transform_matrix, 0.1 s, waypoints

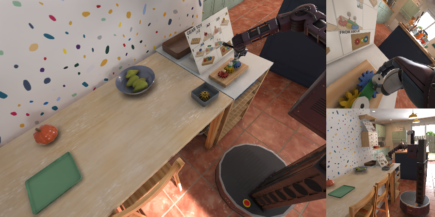R 572 -221 97, 0 1 -100, 28 -96 -1, 20, tips 13 23 104, 20 57 105, 5 56 104, -9 36 47, -18 35 43. Base. Camera 54 601 809, 54 -24 -81, -54 -83 -11
matrix: 0.960 0.280 -0.003 0.572 0.280 -0.960 0.011 -0.221 0.000 -0.012 -1.000 0.097; gripper: 0.020; thumb: 0.013 0.023 0.104; index: 0.020 0.057 0.105; middle: 0.005 0.056 0.104; ring: -0.009 0.036 0.047; little: -0.018 0.035 0.043
base: 0.000 0.000 0.000

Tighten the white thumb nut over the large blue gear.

matrix: 0.984 0.176 -0.001 0.574 0.176 -0.984 0.006 -0.221 0.000 -0.006 -1.000 0.098; gripper: 0.006; thumb: 0.013 0.025 0.104; index: 0.020 0.056 0.105; little: -0.018 0.035 0.044
base: 0.000 -0.001 -0.001
